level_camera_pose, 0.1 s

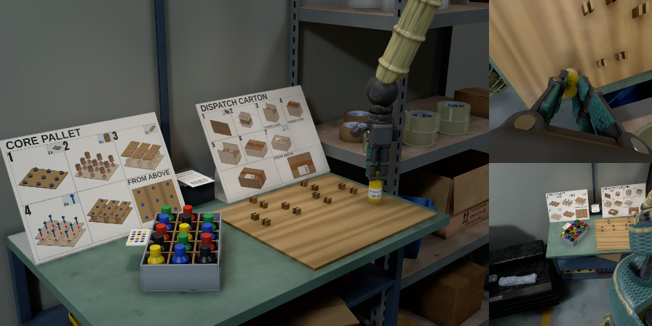R 366 573 1558, 1 100 0, -2 0 100, 20. Base. Camera 670, 0 33 94, 100 0 0
R592643640501600500498500600020 B500500500

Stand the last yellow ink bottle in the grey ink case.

R592643640501600500498500600015
